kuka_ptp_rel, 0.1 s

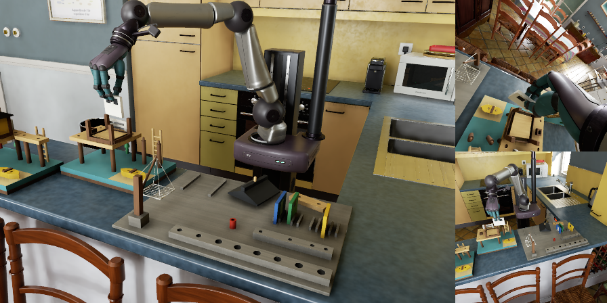R joints 53 21 23 70 7 56 -26, 549 -293 266, 0 0 -100, 98 -18 0, 3, tips 15 36 124, 24 55 125, 6 54 125, -10 43 56, -22 42 51. Torso joints 643. Base. Camera 1315 393 496, -85 -37 -36, -41 91 3

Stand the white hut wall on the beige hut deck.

PTP_REL {A1 1.37, A2 1.75, A3 0.57, A4 -1.73, A5 0.82, A6 1.21, A7 -3.25}
GRIP(0.0)
